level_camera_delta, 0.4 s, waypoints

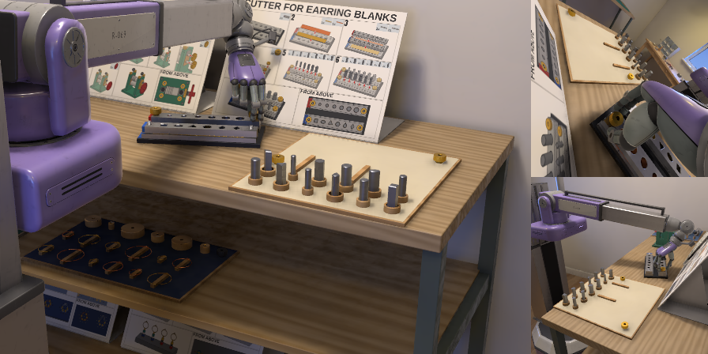R -18 574 1845, 1 100 -3, 27 -4 -96, 33, tips 15 23 122, 24 71 123, 6 72 123, -8 31 77, -18 31 68. Base. Camera 626, 0 37 93, 100 -1 0

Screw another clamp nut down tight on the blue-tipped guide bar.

R500495500500500500505t500498500i500503500m500503500r500500501l500501502 B500500500
